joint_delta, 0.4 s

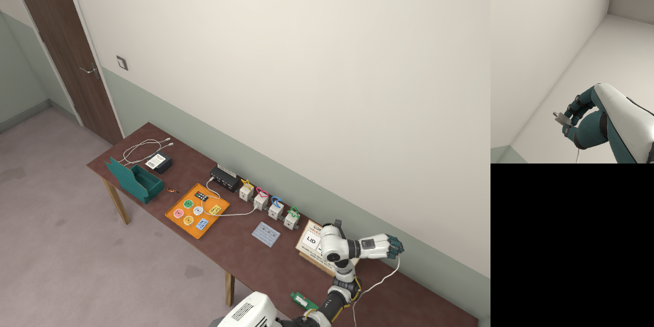R joints 48 48 126 -61 -107 10, 217 -527 658, -16 -88 -44, -5 -44 90, 5, tips 16 35 124, 23 57 125, 6 52 125, -10 43 56, -22 41 51. Torso joints 412. Base. Camera -180 78 1617, 65 -10 -76, -10 -99 4

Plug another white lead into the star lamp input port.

R240426541397497693495t502523491i498487495m499489494r500499500l501499501 B500500500
